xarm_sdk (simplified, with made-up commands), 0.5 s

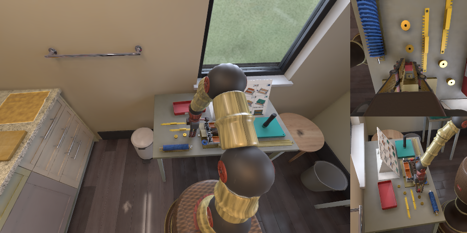R 534 -89 44, 0 0 -100, 98 -21 0, 22. Base. Camera 49 170 951, 58 -16 -80, -27 -96 0
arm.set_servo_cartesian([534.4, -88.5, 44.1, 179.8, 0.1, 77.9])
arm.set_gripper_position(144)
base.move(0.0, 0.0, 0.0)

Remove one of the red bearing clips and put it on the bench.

arm.set_servo_cartesian([534.4, -88.1, 44.4, 179.8, 0.2, 77.9])
arm.set_gripper_position(216)
